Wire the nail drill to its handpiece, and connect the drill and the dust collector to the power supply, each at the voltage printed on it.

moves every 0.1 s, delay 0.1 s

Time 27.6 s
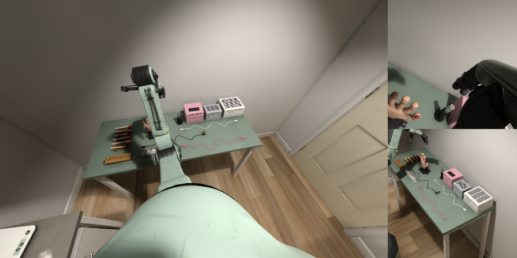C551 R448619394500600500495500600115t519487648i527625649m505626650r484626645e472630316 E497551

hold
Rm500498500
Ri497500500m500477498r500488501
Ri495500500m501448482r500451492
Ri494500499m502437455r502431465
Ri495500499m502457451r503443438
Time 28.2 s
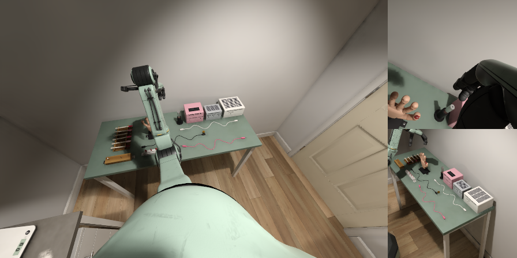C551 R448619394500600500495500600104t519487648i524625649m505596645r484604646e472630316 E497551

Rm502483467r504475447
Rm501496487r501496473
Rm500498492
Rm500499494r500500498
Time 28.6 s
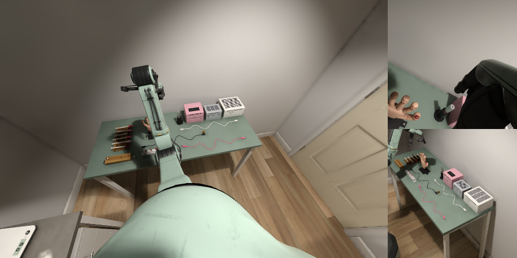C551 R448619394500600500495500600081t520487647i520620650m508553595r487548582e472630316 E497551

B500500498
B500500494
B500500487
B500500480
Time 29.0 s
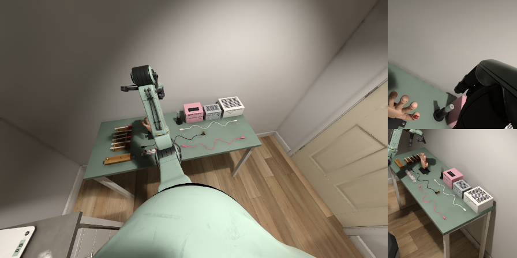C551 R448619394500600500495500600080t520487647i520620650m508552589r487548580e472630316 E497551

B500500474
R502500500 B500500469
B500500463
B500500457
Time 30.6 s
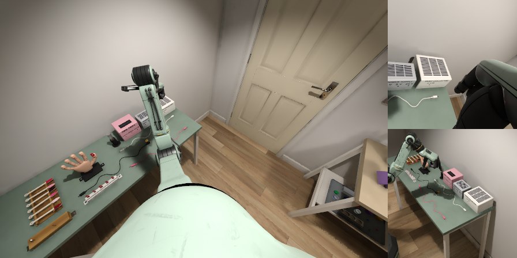C551 R448619394500600500495500600080t520487647i520620650m508552589r487548580e472630316 E497551

B500500436
B500500439
B500500442
B500500445
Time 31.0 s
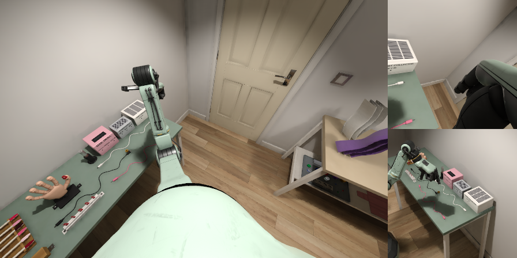C551 R448619394500600500495500600080t520487647i520620650m508552589r487548580e472630316 E497551

B500500448
B500500453
B500500458
R499500500 B500500464
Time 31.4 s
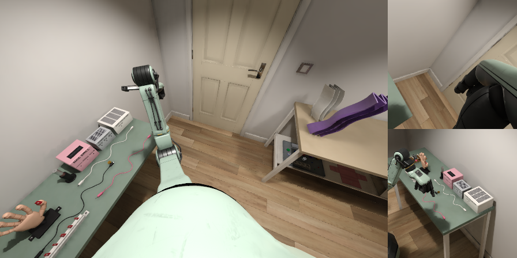C551 R448619394500600500495500600080t520487647i520620650m508552589r487548580e472630316 E497551

B500500469
B500500475
R499500499 B500500481
B500500487
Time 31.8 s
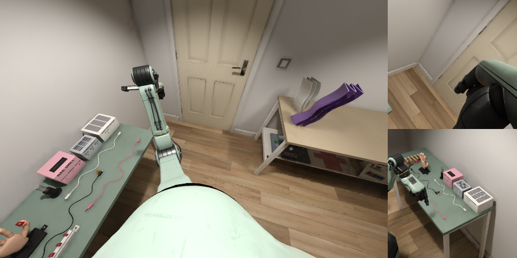C551 R448619394500600500495500600080t520487647i520620650m508552589r487548580e472630316 E497551

R499500499 B500500494
R499500500 B501500501
B505500510
B509500520
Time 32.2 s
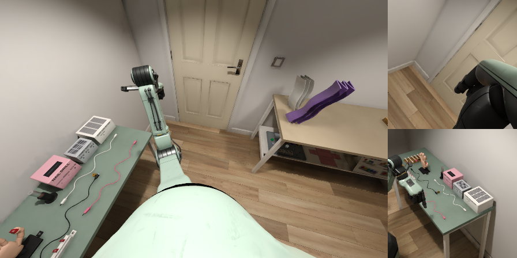C551 R448619394500600500495500600080t520487647i520620650m508552589r487548580e472630316 E497551

B513500529
R498501501 B517501536
R498500500 B521501544
B525501550
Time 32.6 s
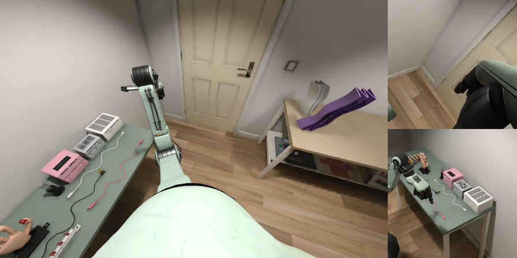C551 R448619394500600500495500600080t520487647i520620650m508552589r487548580e472630316 E497551

B527501555
B529502560
R499500500 B530502563
B531502562
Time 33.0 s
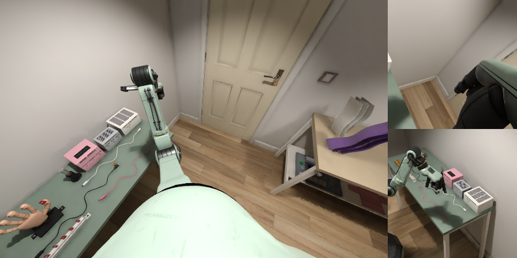C551 R447619393500600500495500600080t520487647i520620650m508552589r487548580e471630316 E497551

B531502562
B530502562
B528502558
B527501554
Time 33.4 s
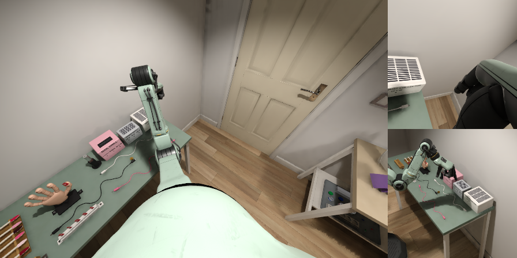C551 R447619393500600500495500600080t520487647i520620650m508552589r487548580e471630315 E497551

B524501549
B521501544
B517501536
R501500499 B513501527
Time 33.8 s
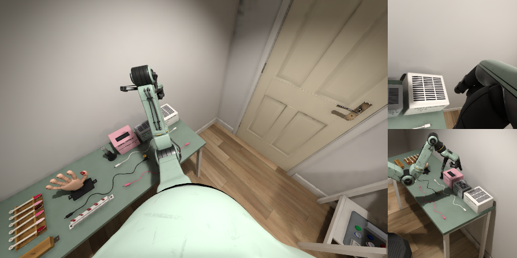C551 R447619393500600500495500600080t520487647i520620650m508552589r487548580e472630315 E497551

B509501518
R502499499 B505500510
R502499500
hold
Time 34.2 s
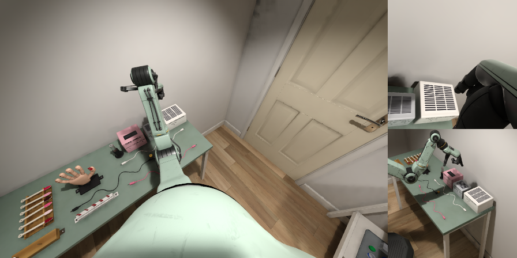C551 R448619393500600500495500600080t520487647i520620650m508552589r487548580e472630315 E497551

hold
hold
hold
hold
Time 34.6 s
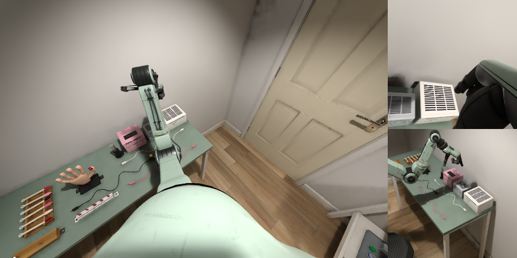C551 R448619394500600500495500600080t520487647i520620650m508552589r487548580e472630316 E497551

hold
E503501
E522504
E551509
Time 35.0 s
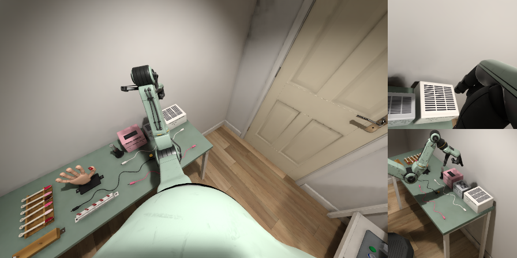C551 R448619394500600500495500600080t520487647i520620650m508552589r487548580e472630316 E497551

E581515
E595517
E588516
E560511
